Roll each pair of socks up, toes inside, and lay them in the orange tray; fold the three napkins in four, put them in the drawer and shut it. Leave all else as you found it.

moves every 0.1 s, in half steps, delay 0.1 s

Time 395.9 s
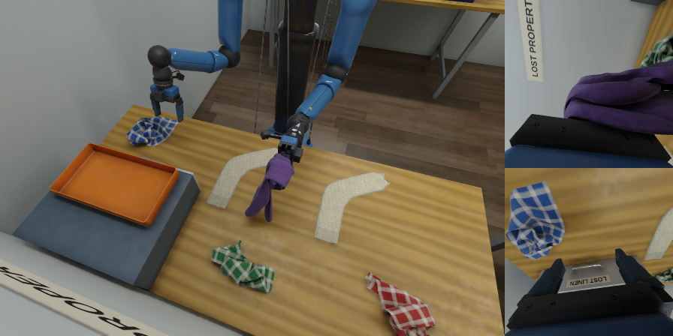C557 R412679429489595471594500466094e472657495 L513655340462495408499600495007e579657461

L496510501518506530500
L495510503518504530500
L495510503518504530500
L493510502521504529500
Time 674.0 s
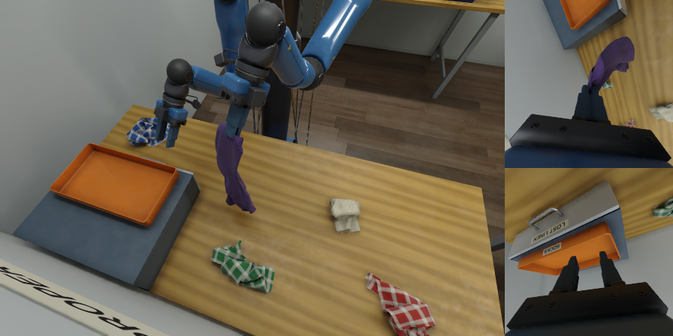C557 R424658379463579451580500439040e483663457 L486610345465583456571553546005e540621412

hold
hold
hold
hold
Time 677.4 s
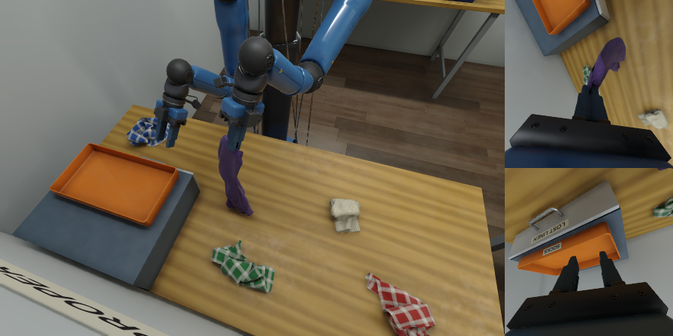C557 R424658379463579451580500439040e483663457 L485631351471589466575544550005e542628418

L527528535501500498500
L533524537501502498500
L536524535498502499500
L539526532
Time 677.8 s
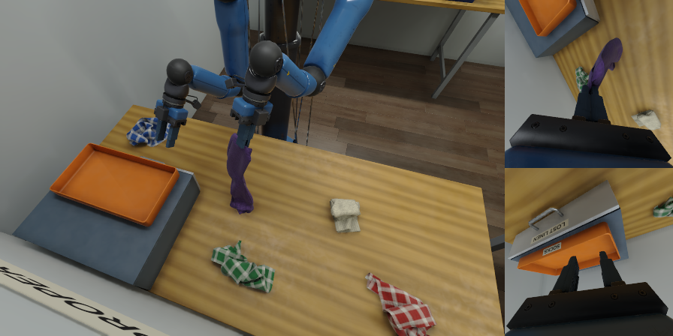C557 R424658379463579451580500439040e483663457 L491637359471589466576543549005e546636423

L539528530498502499500
L540528528498502499500
L540530526498502499500
L538532526
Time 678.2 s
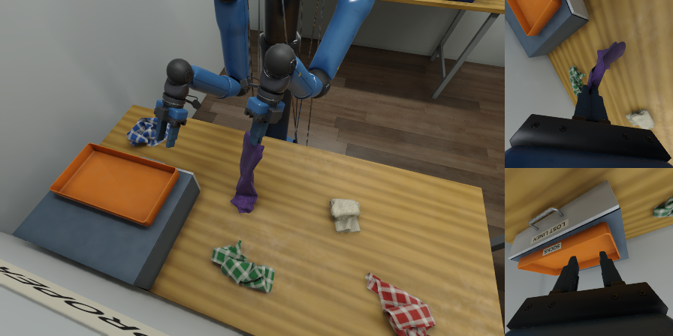C557 R424658379463579451580500439040e483663457 L500643365470588464576545547005e553645430

L537534525499502498500
L535536524499504496500
L533538524499506496500
L533538524500510494500
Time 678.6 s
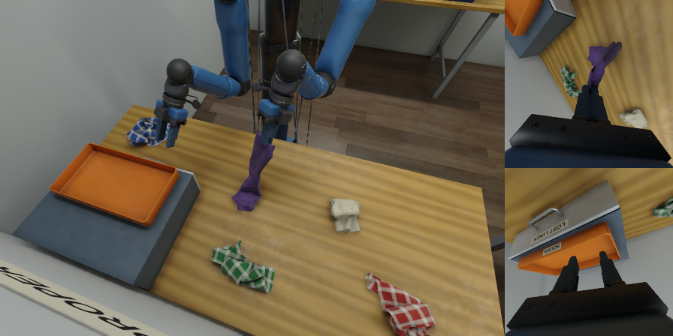C557 R424658379463579451580500439040e483663457 L508651371471589464578543545005e560651437

L535538524498512491500
L535538523498512491500
L533538522501514490500
L534538520501514490500
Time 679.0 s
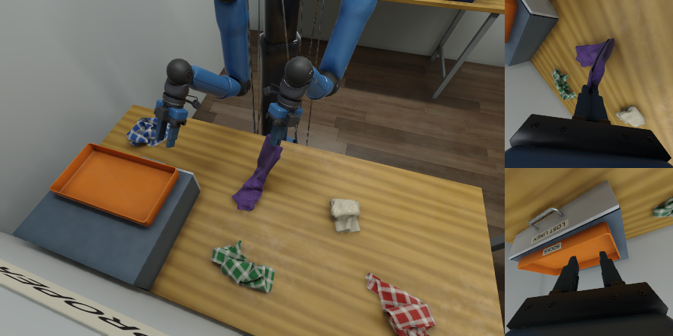C557 R424658379463579451580500439040e483663457 L515659376473590466584539537005e567656445

L536540519501514490500
L537540517501514488500
L537538517501516488500
L538538513501514488500
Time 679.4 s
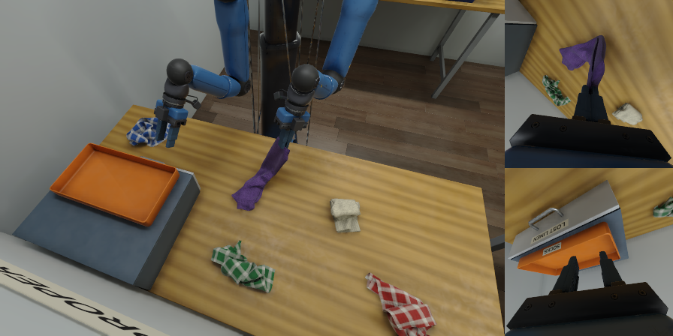C557 R424658379463579451580500439040e483663457 L523668380477592469591531527005e573659451

L538540511503514488500
L539542509506512487500
L540540507505510489500
L538540505507508490500
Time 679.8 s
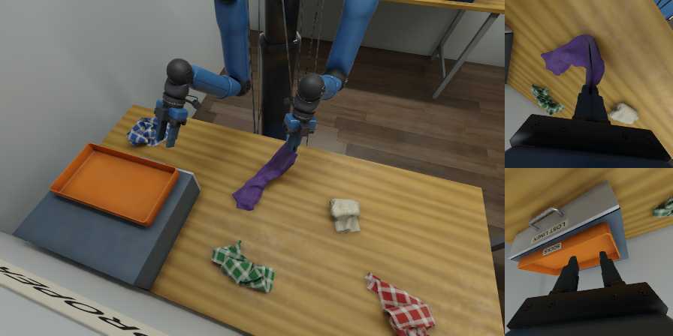C557 R424658380463579451580500439040e483663457 L532677382483595474596522519005e578661456

L538540505509506490500
L540540505509506490500
L540538505509504490500
L539538503509504490500
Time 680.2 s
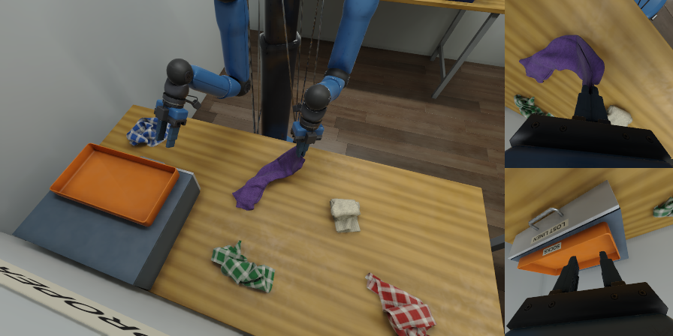C557 R424658379463579451580500439040e483663457 L540686383488598481598515515005e580662458

L539540503511504491500
L540540505510502493500
L540540505510502493500
L539540503510504493500
